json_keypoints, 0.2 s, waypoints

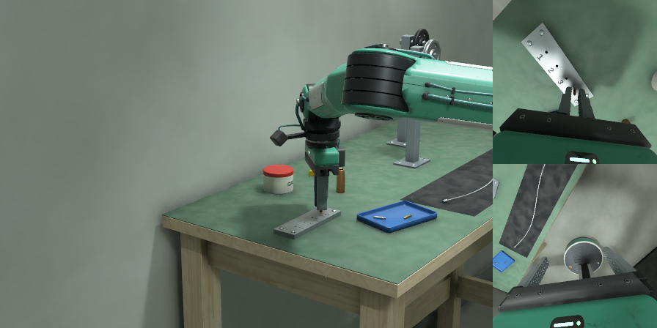R 578 24 311, 0 0 -100, 0 -100 0, 110. L 488 658 34, -1 0 -100, 100 1 -1, 14. Camera -1054 969 599, 95 -10 -29, -11 -99 -1
{"right": {"points": [578.2, 24.4, 430.8, 577.9, 89.2, 310.7, 577.8, -40.8, 310.9]}, "left": {"points": [489.5, 657.8, 153.9, 505.4, 658.2, 33.8, 471.4, 657.8, 34.1]}}

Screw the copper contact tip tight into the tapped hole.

{"right": {"points": [577.6, 24.6, 431.1, 577.5, 89.5, 311.0, 577.5, -40.5, 311.1]}, "left": {"points": [489.0, 658.8, 154.3, 503.1, 665.9, 34.1, 472.6, 650.9, 34.4]}}
